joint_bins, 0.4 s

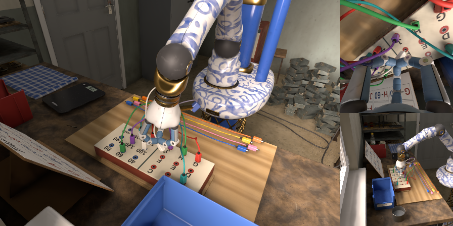R joints -11 38 -9 83 -5 61 -18, 587 7 99, -1 -17 -99, 91 41 -8, 1, tips 0 -8 133, 6 4 130, -8 7 133. Torso joints 576. Base. Camera 968 263 521, -71 -41 -58, -52 85 3

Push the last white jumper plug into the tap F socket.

135 132 131 129 133 120 122 0 128 128 128 128 127 128 129 127 128 128 128 128 128
